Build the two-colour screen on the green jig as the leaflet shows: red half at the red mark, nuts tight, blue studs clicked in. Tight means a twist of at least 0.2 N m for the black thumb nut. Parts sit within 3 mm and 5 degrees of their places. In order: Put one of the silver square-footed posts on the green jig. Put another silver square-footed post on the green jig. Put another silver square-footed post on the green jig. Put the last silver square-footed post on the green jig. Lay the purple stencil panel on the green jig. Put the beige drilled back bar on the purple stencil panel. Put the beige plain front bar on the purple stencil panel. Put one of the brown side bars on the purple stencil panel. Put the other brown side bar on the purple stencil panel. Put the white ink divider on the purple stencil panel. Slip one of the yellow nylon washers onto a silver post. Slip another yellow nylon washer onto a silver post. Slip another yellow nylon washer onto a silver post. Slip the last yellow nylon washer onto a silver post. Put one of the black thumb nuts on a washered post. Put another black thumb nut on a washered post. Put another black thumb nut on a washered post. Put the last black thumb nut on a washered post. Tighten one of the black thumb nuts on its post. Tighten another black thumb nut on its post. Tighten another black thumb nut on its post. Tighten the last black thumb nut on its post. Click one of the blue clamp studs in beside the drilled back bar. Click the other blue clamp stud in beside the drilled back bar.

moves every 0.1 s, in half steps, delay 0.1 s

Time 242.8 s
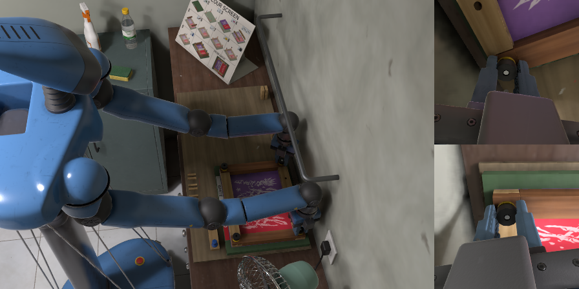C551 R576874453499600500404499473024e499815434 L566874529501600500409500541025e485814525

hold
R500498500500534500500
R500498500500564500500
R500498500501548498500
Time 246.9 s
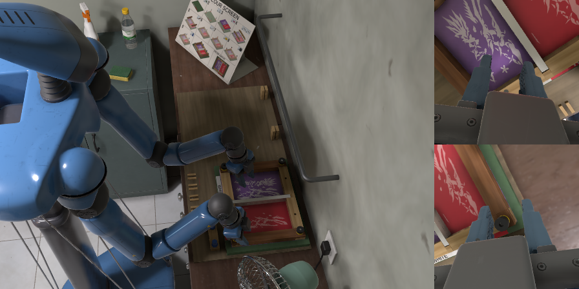C551 R528855436536593507483514402038e445850420 L530856493526597494437512423038e449841511

R500458500e500460500 L500458500e500460500
R499458502e500460500 L500460500e500460500
R499460502e498460499 L498460499e498460499
R498460499e498460499 L498460499e498460499
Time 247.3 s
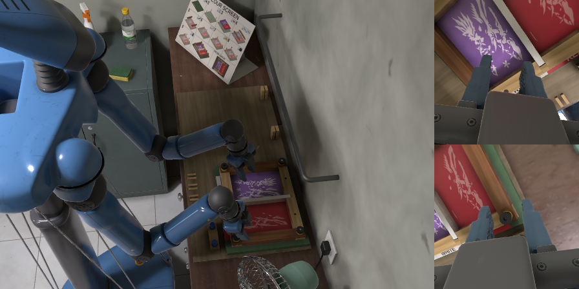C551 R528846437536593507483514402038e445841420 L530847494525597494437512423038e449832512

R498460499e498460499 L500460500e500460500
R500466500e496462499 L500466500e497462500
R500476500e491464499 L500474500e494466501
R500488500
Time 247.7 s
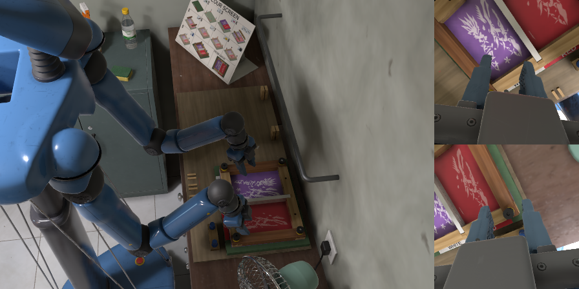C551 R528838437536593507483514402038e445832420 L530838493525597494437512423038e449824512

hold
hold
hold
hold
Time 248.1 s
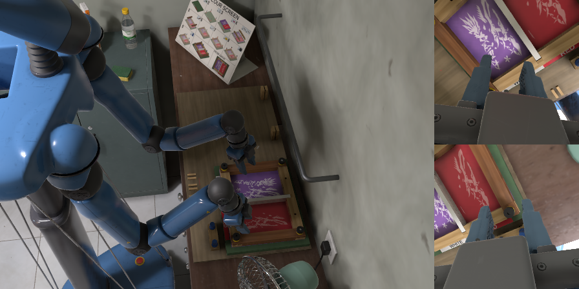C551 R527837437536593507483514402038e444830420 L530837493525597494437512423038e448821512

hold
B499506507
B498519520
B497532532
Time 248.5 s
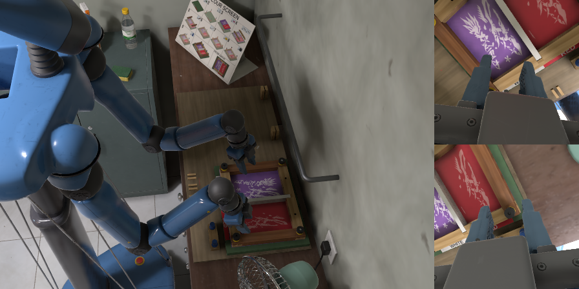C551 R528837438536593508484514402038e444830421 L530837495525597495438512423038e447821513

R496496517 B496541541
B495545545
B496542542
B497533533
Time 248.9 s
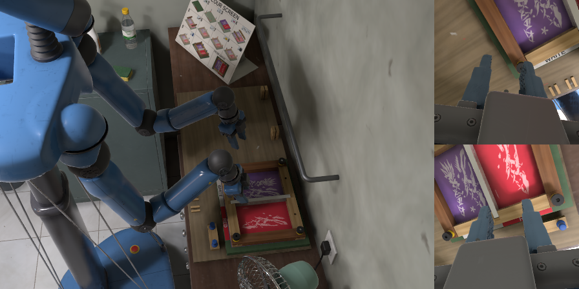C551 R526837471534593512496514401038e444830443 L521837527526597497447512416038e437821535

B498519520
B500508510
B504511515
B509526530
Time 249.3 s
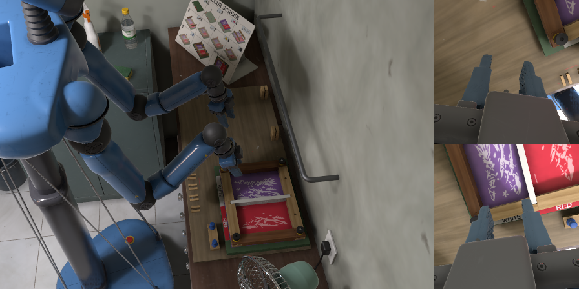C551 R521836491534593513503513401038e443830457 L513837547526596498453511412038e430821548

B513540544
B515547550
B514545548
B511535538
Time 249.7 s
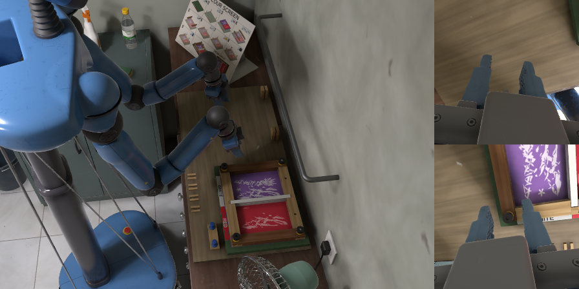C551 R522837520531593519514515402038e446830480 L506837575526597503464512408038e422821569

B506518521
hold
hold
hold
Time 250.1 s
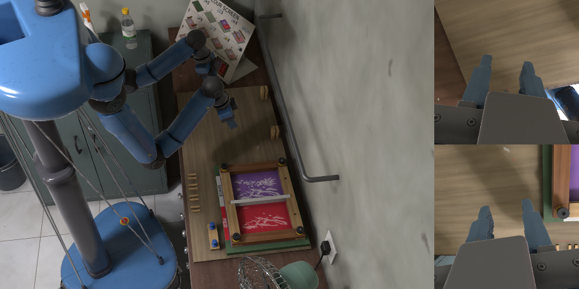C551 R517837545531593519522513403038e447830496 L497837599526596503471511405038e416821582

hold
hold
hold
hold
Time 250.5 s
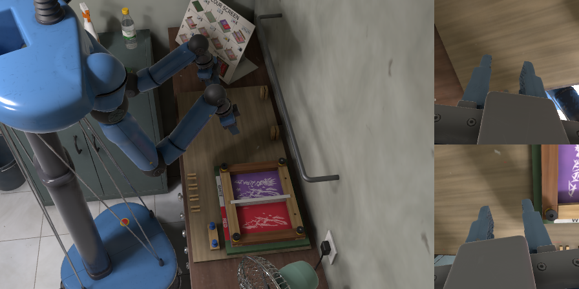C551 R518837541530593520521514403038e447830494 L499837594526597504471512405038e416821581

hold
hold
R502502487 L504500488500498500500 B500500500
R501508478497492500500 L503510478499484502500
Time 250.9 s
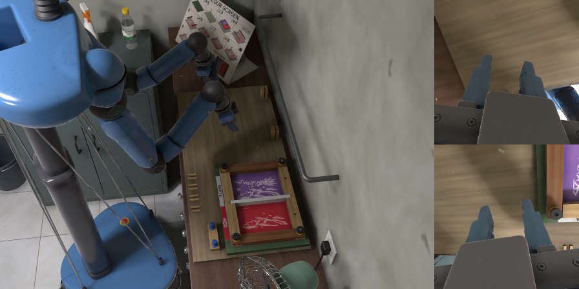C551 R518837542530593520522514403038e447830495 L499837595526597504471512405038e416821582

R501514461494484501500 L503522461495470504500
R500522434493478500500 L508532434492456504500
R501528410493472500500 L512536410492446504500
R504532397490470500500 L516536398494442505500
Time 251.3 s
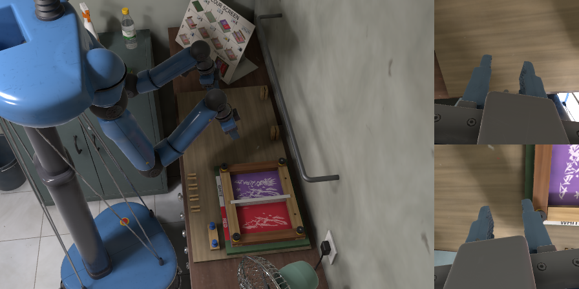C551 R518840533528594520532511406038e444831491 L500842587522597506491508401038e416822577

R505532396490470500500 L517536397493442507500
R505532400488470499500 L516538401491442506500
R504532405486470500500 L513540406489440505500
R505530407486470500500 L512538408489440505500
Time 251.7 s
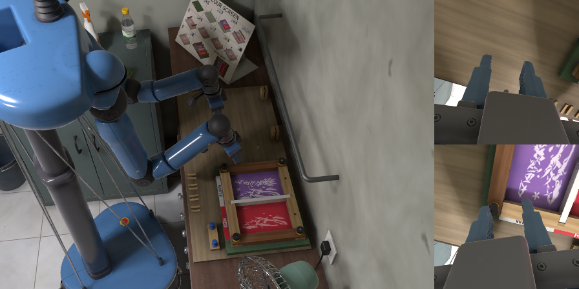C551 R519847510523595520553505415038e439833484 L503850564514599509535503406038e420819568

R503530406486470502500 L513538406491442506500
R502532401484470501500 L514538402491442506500
R504532397483470503500 L515538400491442506500
R504532397484470506500 L515538400489442505500
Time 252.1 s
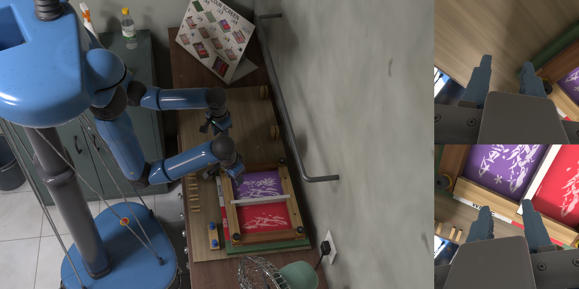C551 R519854490518597515571497430038e437833481 L506859543506600506572500431038e426813559

R505532400485470507500 L516536406489444505500
R504532402485470507500 L513528423492452504500
R502530404484470508500 L509520445494466501500
R501528402486468512500 L505510472496482499500
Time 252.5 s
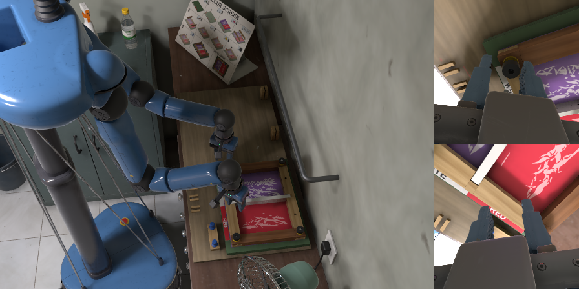C551 R520861467511599508586495449038e441832478 L509867523500600502594501465038e434803550

R503526406489470512500
R501522422490476510500
R501516444491482509500 L499500502
R503508472
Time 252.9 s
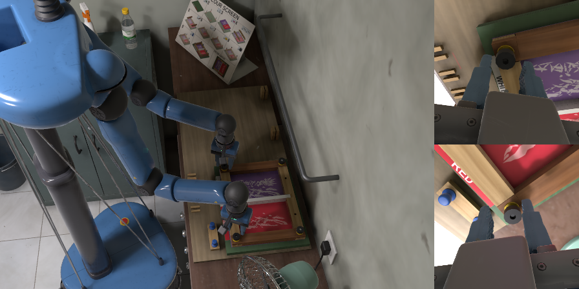C551 R520868447501600502595499469038e447831473 L510868519500600500596500473038e436801548

R501502491497498500500
R500498500
hold
hold
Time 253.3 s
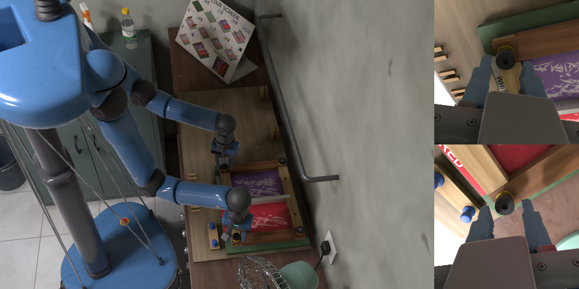C551 R520869444500600500596500473038e449830472 L510868519500600500596500473038e436801549

hold
R502500501
hold
hold
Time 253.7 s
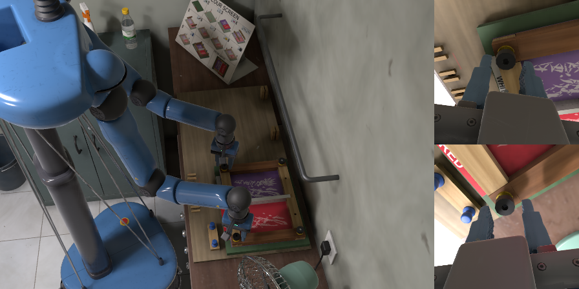C551 R520869444500600500596500473038e449830472 L510868519500600500596500473038e436801549

R499500502
hold
hold
R500502500500482500500 L500502500500482500500
R500504500500460500500 L500504500500460500500
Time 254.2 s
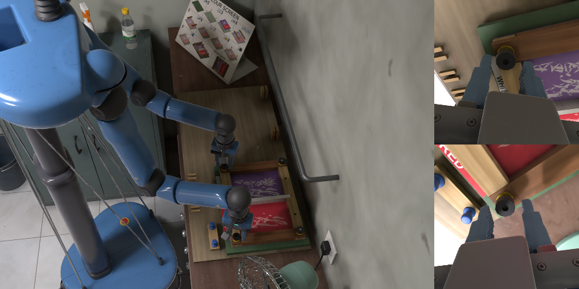C551 R520869444500600500596500473038e449830472 L510868519500600500596500473038e436801549

R499506502500440500500 L500506503500440500500
R499508502500426500500 L500508503500426500500
R499508502500420500500 L499510502500420500500
R498508503500420500500 L499510502500420500500
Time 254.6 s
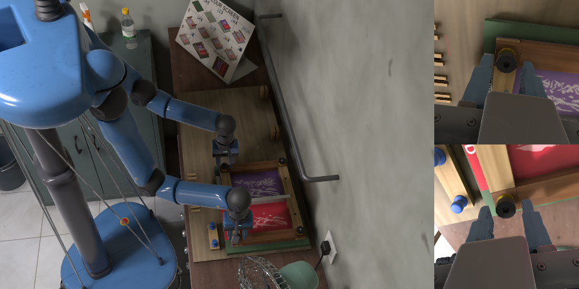C551 R520870444500600500599500515038e448830473 L510870520500600500599500515038e436801549

R498510503500422500500 L499510504500422500500
R499510502500426500500 L499510504501424498500
R499506502500438500500 L499508502503438500500
R499504502501456498500 L500504500500458500500
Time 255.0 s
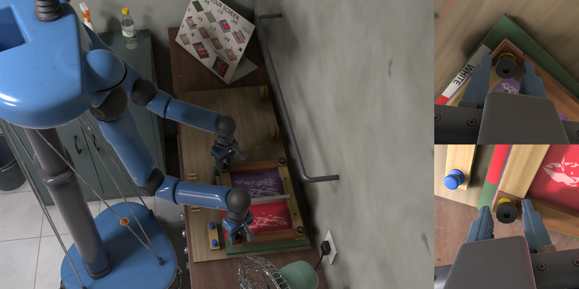C551 R520872445499600500574501568038e448831473 L510872520500600499573500568038e436801549

R500502500501478498500 L500500500500478500500
R498500499500494500500
hold
L500500500
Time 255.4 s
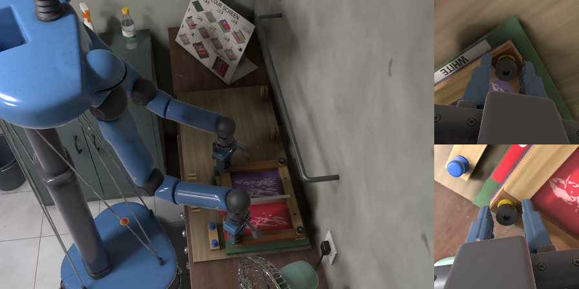C551 R520873445500600500558500582038e447831473 L510873520500600500558500582038e436801549

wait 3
R500500500500500500480 L497500500500500500481
hold
L500500500
hold
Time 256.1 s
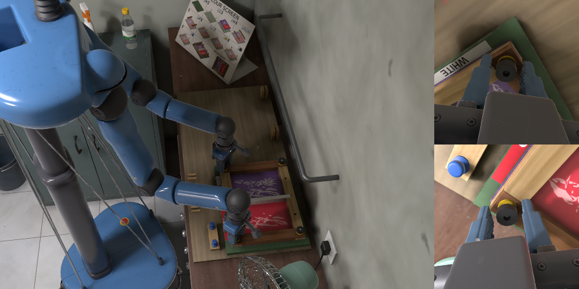C551 R520873445500600500558500581038e447831473 L509873521500600500558500582038e436801549

hold
hold
R500498500500508500500 L500500500500508500500
R500498500500550500492 L500500500500550500492
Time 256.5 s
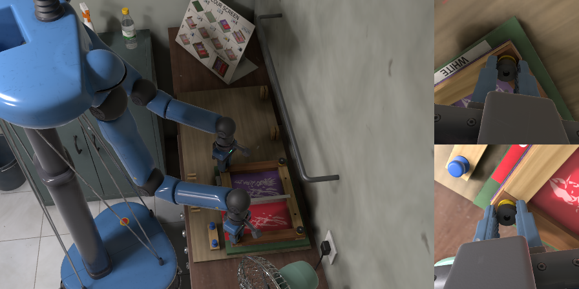C551 R520873445500600500558500581025e447831473 L510873520500600500558500582025e436801549

R500500500500594500500 L500500500500594500500
R500500500500612500500 L498500499499612502500
R500500500500616500500 L498500499499616502500
R500500500500618500500 L498500499499618502500
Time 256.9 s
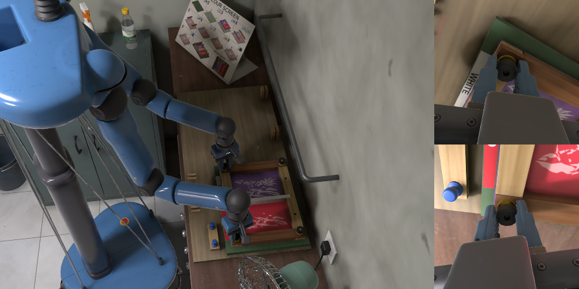C551 R520873445500600500594500535025e447831473 L510873521500600500593500536025e436801549

R500500500500618500500 L498500499499618502500
R500500500500616500500 L497500500499616502500
R500500500500616500500 L497500500499616502500
R500500500500618500500 L498500499499618502500
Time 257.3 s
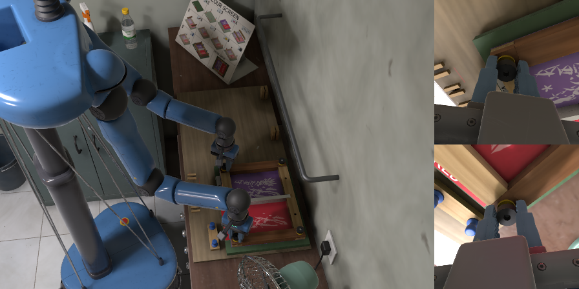C551 R520873445500600500586500449025e447831473 L510873521500600501586500450025e436801549

R500500500500618500500 L500500500499618502500
R500500500500616500500 L500500500499616502500
R500500500500616500500 L500500500499616502500
R500500500500618500500 L500500500500618500500
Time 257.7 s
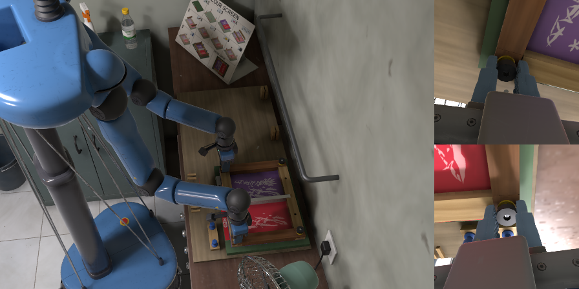C551 R520873445500600500514500401025e447831473 L510873521500600500515500401025e436801549

R500498500501618498500 L497500500500618500500
R500498500501616498500 L499500502502618501500
R500500500500618500500 L500500500502618501500
R500500500500618500500 L500500500500616500500
